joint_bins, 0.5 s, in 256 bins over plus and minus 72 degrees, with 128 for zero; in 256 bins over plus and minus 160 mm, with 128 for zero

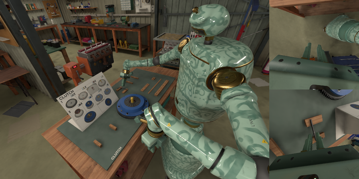R joints 42 41 -26 59 100 -88 -127, 558 -388 56, 28 42 -86, 49 72 50, 13. L joints 64 78 -62 127 121 -113 32, 347 349 208, 0 0 -100, -79 -62 0, 21. Torso joints 418. Base. Camera 399 642 750, 4 -80 -59, -100 0 -7

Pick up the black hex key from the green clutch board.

133 121 127 114 123 132 119 31 128 128 128 128 128 128 128 49 128 128 128 128
